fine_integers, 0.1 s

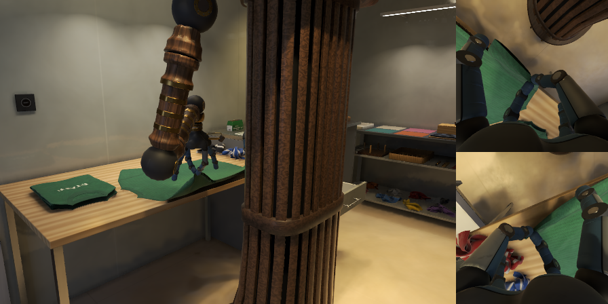R 476 -489 886, 0 0 -100, 92 39 0, 0, tips 0 -10 177, 115 0 177, 2 4 173, -115 0 177. L 370 14 932, 0 0 -100, -100 -2 0, 0, tips 0 11 175, 115 0 177, 0 -8 173, -115 0 177. Base. Camera -663 853 1319, 69 -69 -22, -71 -71 0
47601,-48891,88609,-17354,-26169,20,0,0,-1009,17663,11541,2,17683,197,445,17272,-11547,2,17691,36989,1384,93197,22389,-22036,82,0,0,1074,17530,11487,0,17683,-6,-790,17304,-11511,0,17705,0,0,0

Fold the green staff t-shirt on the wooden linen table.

47605,-48888,88614,-17354,-26166,29,0,0,1591,15684,11616,1,17670,8,-2668,14565,-11537,2,17693,36988,1318,93153,22384,-22036,80,0,0,-1280,15761,11496,0,17675,-3,2314,14758,-11553,0,17696,-8,4,1
